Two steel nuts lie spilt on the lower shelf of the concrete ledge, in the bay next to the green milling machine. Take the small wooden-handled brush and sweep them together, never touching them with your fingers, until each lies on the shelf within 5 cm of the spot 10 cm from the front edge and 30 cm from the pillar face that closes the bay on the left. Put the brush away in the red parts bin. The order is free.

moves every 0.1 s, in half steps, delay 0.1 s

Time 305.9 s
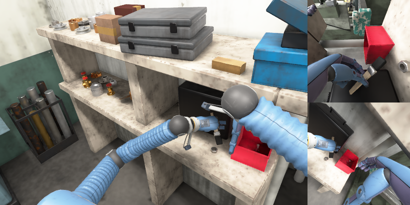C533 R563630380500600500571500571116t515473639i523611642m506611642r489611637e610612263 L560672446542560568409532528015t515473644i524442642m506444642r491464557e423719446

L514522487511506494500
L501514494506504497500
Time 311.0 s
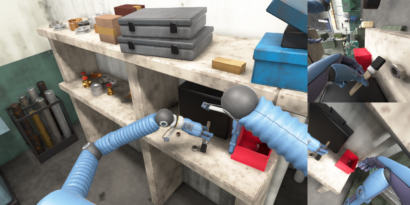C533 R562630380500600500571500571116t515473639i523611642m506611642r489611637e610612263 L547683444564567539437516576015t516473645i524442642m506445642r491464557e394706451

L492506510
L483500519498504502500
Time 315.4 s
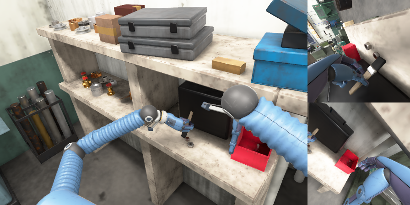C533 R563630380500600500571500571116t515473639i523611642m506611642r489611637e610612262 L528682468563546563435486575015t515473644i524442642m506444642r491464557e371702448

L510496488
L505498493
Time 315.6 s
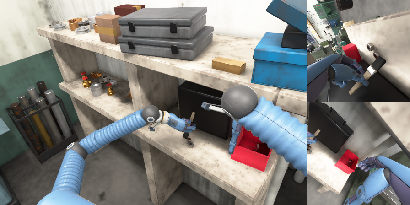C533 R562630380500600500571500571116t515473639i523611642m506611642r489611637e610612262 L530682466562547562435486575015t515473644i524442642m506444642r491464557e374702449

hold
L499496496
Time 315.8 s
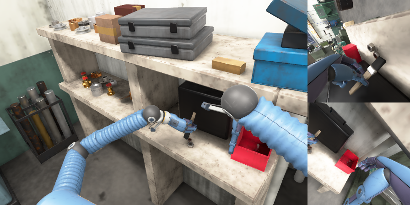C533 R562630380500600500571500571116t515473639i523611642m506611642r489611637e610612262 L530682466562547562435486575015t515473644i524442642m506444642r491464557e375702449

hold
L499488496
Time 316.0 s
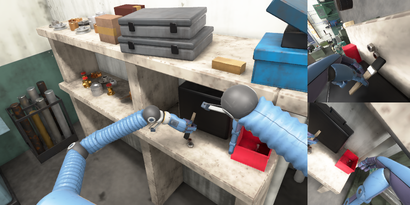C533 R562630380500600500571500571116t515473639i523611642m506611642r489611637e610612262 L530682466562547562435486575015t515473644i524442642m506444642r491464557e375702449

L497474493
L502458477498500500500
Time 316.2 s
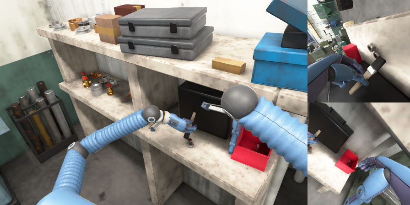C533 R562630380500600500571500571116t515473639i523611642m506611642r489611637e610612262 L530680466562547562435486575015t515473644i524442642m506444642r491464557e375702449

L513446453498498502500
L530442431496498503500
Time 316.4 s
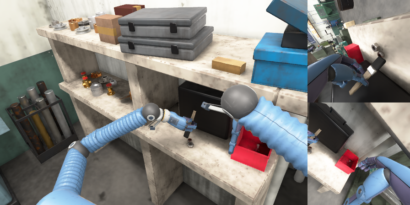C533 R562630380500600500571500571116t515473639i523611642m506611642r489611637e610612262 L531675461562548562435487575015t515473644i524442642m506444642r491464557e379700450

L544442422496498503500e581482519
L559444424495498505500t501479499i497511496
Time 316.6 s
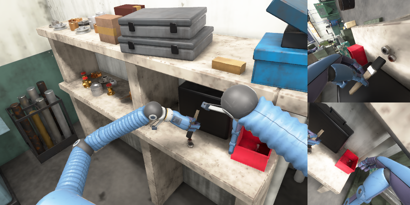C533 R562630380500600500571500571116t515473639i523611642m506611642r489611637e610612262 L534671455561550562435487575015t515473644i524442642m506444642r491464557e383699451

L570448428495498505500
L580452438493498505500
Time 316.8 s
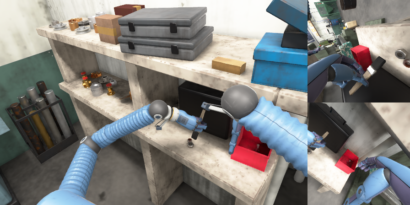C533 R563630380500600500571500571116t515473639i523611642m506611642r489611637e610612263 L543664446559552561434487574015t515473645i523442642m506444642r491464557e399696454

L588456449493498505500
L595460463493498505500
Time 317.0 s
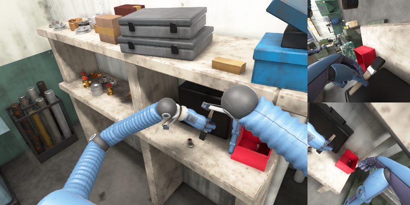C533 R562630380500600500571500571116t515473639i523611642m506611642r489611637e610612263 L550661442558555560434488574015t515473645i523442642m506444642r491464557e406694455

L601466475493498505500
L605470486493496505500
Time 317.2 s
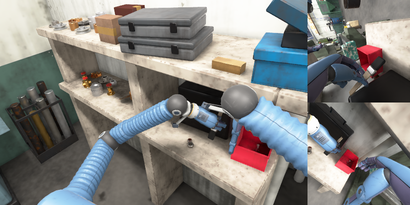C533 R563630380500600500571500571116t515473639i523611642m506611642r489611637e610612263 L563657438556559559434489574015t515473645i523442642m506444642r491464557e425690454

L607476494493498505500
L606480502493498505500
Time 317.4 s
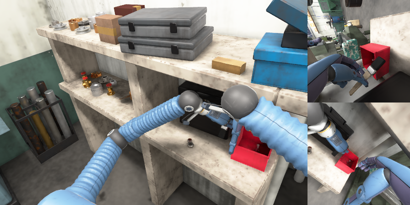C533 R563630380500600500571500571116t515473639i523611642m506611642r489611637e610612263 L574655438553562558433489574015t515473645i523442642m506444642r491464557e438687452

L607482508495498505500
L602486511496498503500
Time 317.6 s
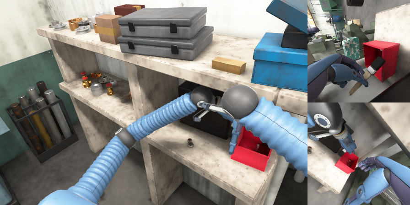C533 R563630380500600500571500571116t515473639i523611642m506611642r489611637e610612263 L586654439551564557433489573015t515473645i523442642m506444642r491464557e449683450

L592494515496498503500
L572500515
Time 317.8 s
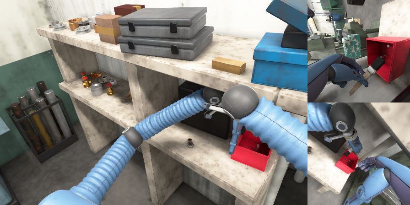C533 R563630380500600500571500571116t515473639i523611642m506611642r489611637e610612263 L596653440550566556432489573015t515473645i523442642m506444642r491464557e457681447

L549506511498500500500
L524506508
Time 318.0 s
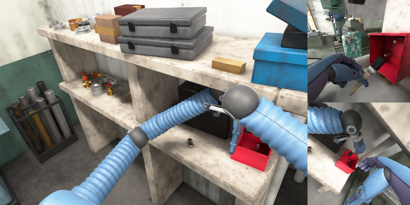C533 R563630380500600500571500571116t515473639i523611642m506611642r489611637e610612263 L602654441549567555432490573015t515473645i523442642m506444642r491464557e462680445

L507500503
hold
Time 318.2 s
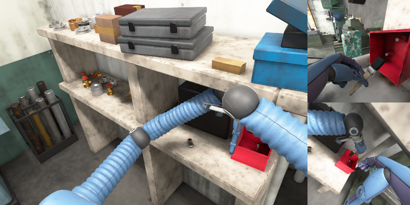C533 R563630380500600500571500571116t515473639i523611642m506611642r489611637e610612263 L604655442550567555432490573015t515473645i523442642m506444642r491464557e463680444

hold
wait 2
L494498503t500480498i499511496m500509496
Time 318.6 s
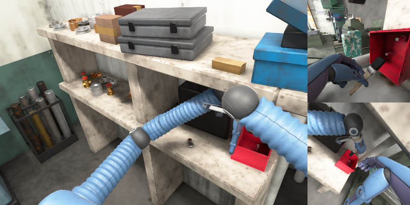C533 R563630380500600500571500571116t515473639i523611642m506611642r489611637e610612262 L604655442550567555432490573015t515473645i523442642m506444642r491464557e463680444

hold
hold
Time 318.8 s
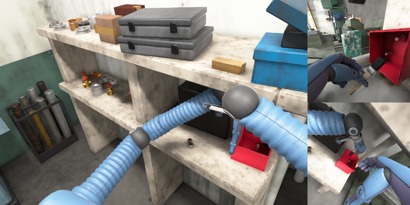C533 R563630380500600500571500571116t515473639i523611642m506611642r489611637e610612263 L603655442550567555432490573015t514473644i523442642m506444642r491464557e462681444

hold
L498510498498498502500
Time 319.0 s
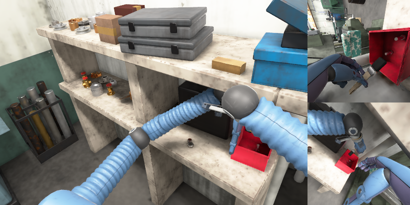C533 R563630380500600500571500571116t515473639i523611642m506611642r489611637e610612263 L603655442550567555432490573015t514473644i523442642m506444642r491464557e462681444

L495528497497500505500
L493548495495500507500t503479499
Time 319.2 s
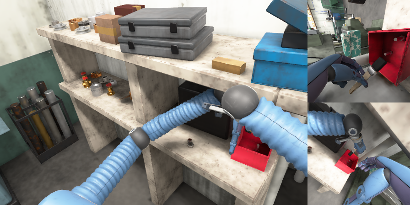C533 R563630380500600500571500571116t515473639i523611642m506611642r489611637e610612263 L603657442549568555432490573015t513473644i523442642m506444642r491464557e462681444

L493562495493500507500e490532500
L495570497495500505500e486536501
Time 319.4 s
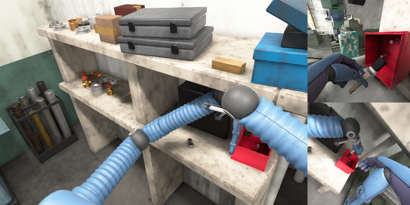C533 R563630380500600500571500571116t515473639i523611642m506611642r489611637e610612263 L602665441546571553433489573015t514473644i523442642m506444642r491464557e461685445

L496570499
L497562496
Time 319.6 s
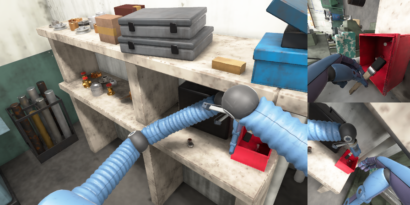C533 R563630380500600500571500571116t515473639i523611642m506611642r489611637e610612263 L602673441546572553433489573015t514473644i523442642m506444642r491464557e459689445

L498548498
L498534498
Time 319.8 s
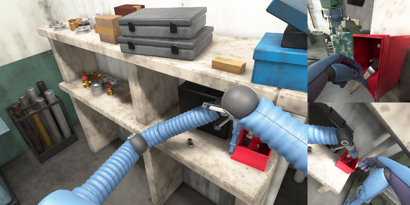C533 R563630380500600500571500571116t515473639i523611642m506611642r489611637e610612263 L602678441546572553433489573015t514473644i523442642m506444642r491464557e458691445

L498526498
L498520498
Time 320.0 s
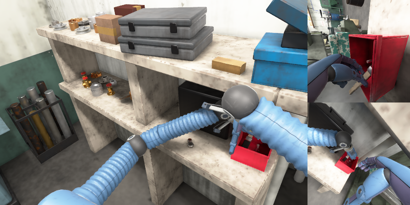C533 R563630380500600500571500571116t515473639i523611642m506611642r489611637e610612262 L602682441546572552433489573015t514473644i523442642m506444642r491464557e457695445

L498516500
L498508498
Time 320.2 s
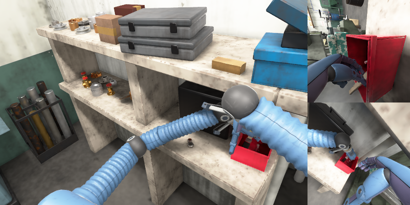C533 R563630380500600500571500571116t515473639i523611642m506611642r489611637e610612263 L602684441546572553433489573015t514473644i523442642m506444642r491464557e456696445

hold
hold
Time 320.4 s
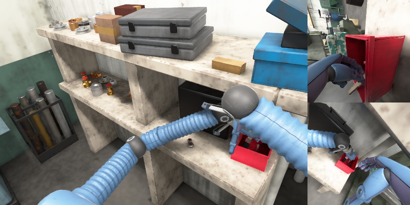C533 R563630380500600500571500571116t515473639i523611642m506611642r489611637e610612263 L602685441546571553433489573015t514473644i523442642m506444642r491464557e456696445

L500502500t502484500i499507498m500507497
Lt501495500i500503499m500503499
Lt501500500i500499500m500499500
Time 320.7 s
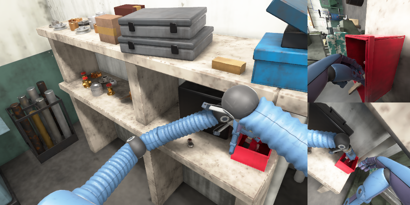C533 R563630380500600500571500571116t515473639i523611642m506611642r489611637e610612263 L602685441546571553433490573016t514474645i523442642m506444642r491464557e456696445

Lt500501500
Li500499500m500499500
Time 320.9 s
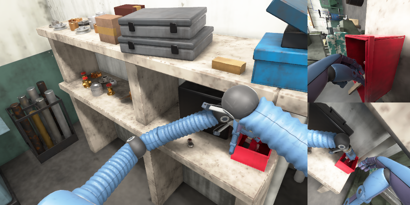C533 R563630380500600500571500571116t515473639i523611642m506611642r489611637e610612263 L602685441546572553433489573018t514476644i523441642m506443642r491464557e456696445

Li500499500m500499500
Lt500502500i500497500m500497500
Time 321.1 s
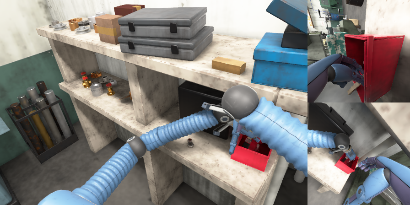C533 R563630380500600500571500571116t515473639i523611642m506611642r489611637e610612263 L602685441546572553433489573020t514477644i523440643m506442642r491464557e456696445

Lt501506500i500493500m500491500r500502504
Lt501507500i500494500m500493500r500504507
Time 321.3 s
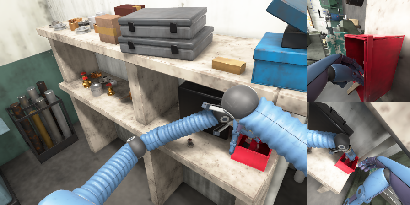C533 R563630380500600500571500571116t515473639i523611642m506611642r489611637e610612263 L602685441546572552433489573026t514479644i523437642m506439642r491465558e456696445

Lt501504500i500498500r500504508
L497494496r500501507
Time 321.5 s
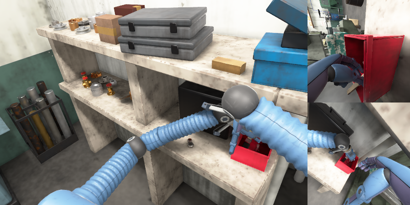C533 R563630380500600500571500571116t515473639i523611642m506611642r489611637e610612263 L602685441546572552433489573033t514483644i523434642m506435642r491467563e456696445

L492486491t500499500r500500506
L487476484r500500504
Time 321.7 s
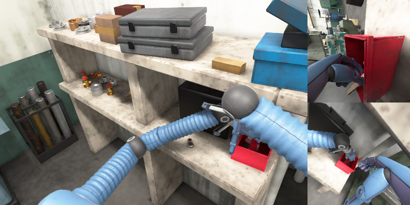C533 R563630380500600500571500571116t515473639i523611642m506611642r489611637e610612263 L601685441546572552433489573033t515483644i523435642m506434642r491468568e456696445

L484468479
L485466474
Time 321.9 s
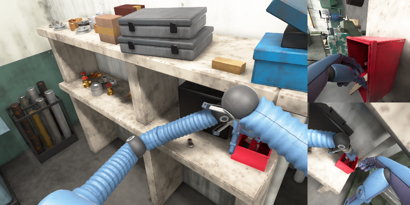C533 R563630380500600500571500571116t515473639i523611642m506611642r489611637e610612263 L600682439546572553433489573032t515482644i523435642m506434642r491468570e456695445

L487464462
L484462448t500502500i500498500m500499500
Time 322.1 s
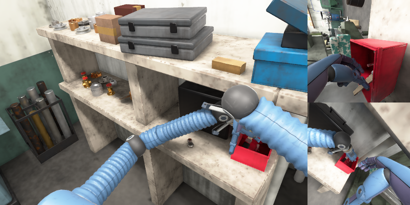C533 R563630380500600500571500571116t515473639i523611642m506611642r489611637e610612262 L599678435546572553433489573032t515482644i523435642m506434642r491468570e456693445

L464456442t500505500i500495500m500495500
L442452440t500508500i500492500m500492500
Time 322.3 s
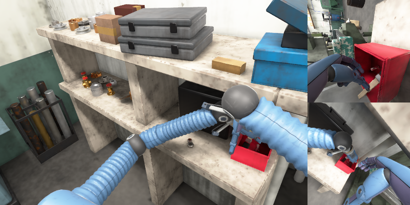C533 R563630380500600500571500571116t515473639i523611642m506611642r489611637e610612263 L597675431546572553433489573034t514483644i523434642m506434642r491468570e456693445

L428456441t500510499i500491500m500491500
L424464441
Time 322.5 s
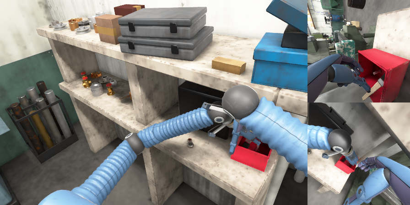C533 R563630380500600500571500571116t515473639i523611642m506611642r489611637e610612263 L588670423546571553433489573049t514490644i523427643m506426643r491468570e453691447

L423472439
L425478437
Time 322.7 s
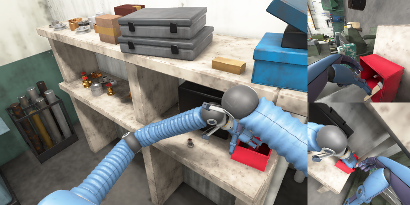C533 R563630380500600500571500571116t515473639i523611642m506611642r489611637e610612262 L580667416546571553433489573055t514494644i523424643m506424643r491468570e450690448

L433486438e475496509
L444492443
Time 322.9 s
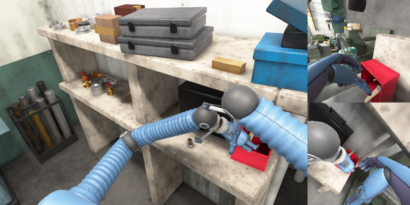C533 R563630380500600500571500571116t515473639i523611642m506611642r489611637e610612263 L575666411546571553433490573055t514494644i523424643m506424643r491468570e448690449

L459494457
L472498473
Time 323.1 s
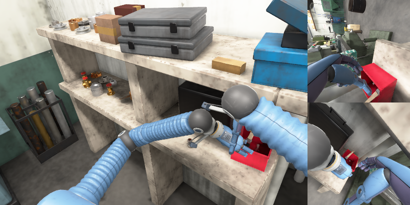C533 R563630380500600500571500571116t515473639i523611642m506611642r489611637e610612263 L568665405546571553433489573055t514494644i523424643m506424643r491468570e445689450

L485498485
hold
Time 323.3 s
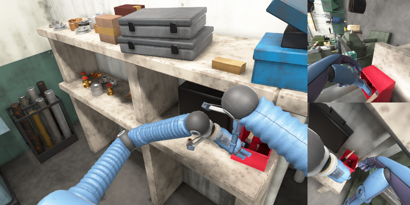C533 R563630380500600500571500571116t515473639i523611642m506611642r489611637e610612263 L567665403546571553433489573055t514494644i523424643m506424643r491468570e445689450

hold
hold
L500496498
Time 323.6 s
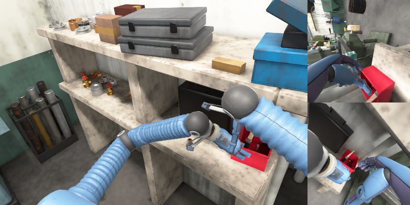C533 R563630380500600500571500571116t515473639i523611642m506611642r489611637e610612263 L567665403546572553433489573055t514494644i523424643m506424643r491468570e445689450

hold
L502496498
L501496496
hold
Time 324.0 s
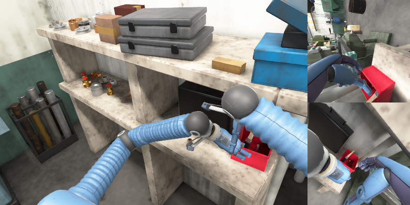C533 R563630380500600500571500571116t515473639i523611642m506611642r489611637e610612263 L567665403546572552433489573055t514494644i523424643m506424643r491468570e446689450

hold
hold
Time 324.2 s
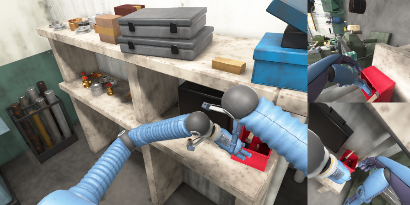C533 R563630380500600500571500571116t515473639i523611642m506611642r489611637e610612263 L567665403546572552433489573055t514494644i523424643m506424643r491468570e446689450

hold
hold
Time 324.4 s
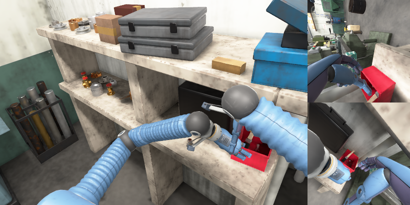C533 R563630380500600500571500571116t515473639i523611642m506611642r489611637e610612263 L567665403546572552433489573055t514494644i523424643m506424643r491468570e446689450

hold
hold
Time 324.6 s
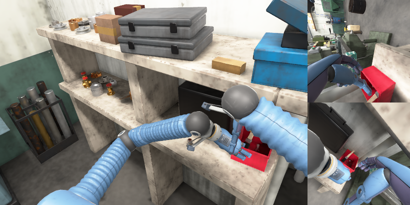C533 R563630380500600500571500571116t515473639i523611642m506611642r489611637e610612263 L567665403546572552433489573055t514494644i523424643m506424643r491468570e446689450

hold
hold
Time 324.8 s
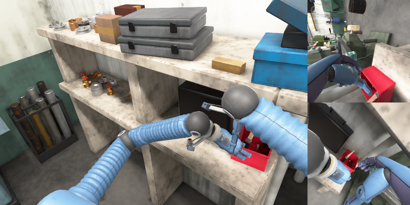C533 R563630380500600500571500571116t515473639i523611642m506611642r489611637e610612263 L567665403546572552433489573055t514494644i523424643m506424643r491468570e446689450

done
